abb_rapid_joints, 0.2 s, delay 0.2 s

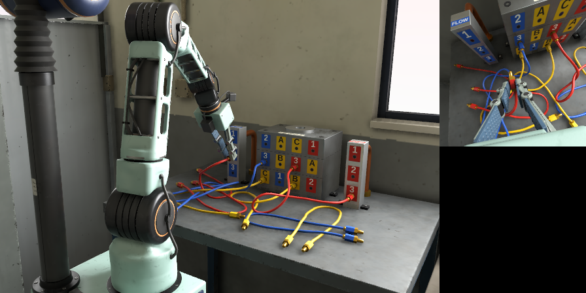R joints -10 7 12 109 -20 36 34, 555 141 156, 52 0 -85, 0 -100 0, 17. Torso joints 248. Base. Camera -515 -555 474, 81 55 -23, 56 -83 0
MoveAbsJ [-9.6,6.6,11.6,109.3,-20.5,36.3,34.4], vmax, fine, tool0;
g_MoveTo 16.6;
Set_torso [247.5];
Set_base [0.0,0.0,0.0];

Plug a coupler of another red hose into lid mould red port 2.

MoveAbsJ [-1.0,3.2,7.9,113.3,-9.4,32.7,15.5], vmax, fine, tool0;
g_MoveTo 0.0;
